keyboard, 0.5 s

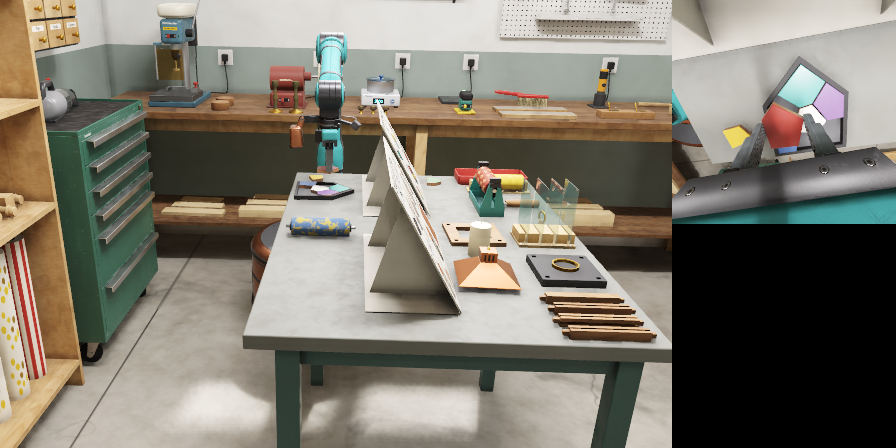R -14 518 1889, 0 100 0, 4 0 -100, 53. Base. Camera 600, 1 36 93, 100 -2 0

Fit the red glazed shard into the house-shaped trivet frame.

> a3 f24 e2 x13
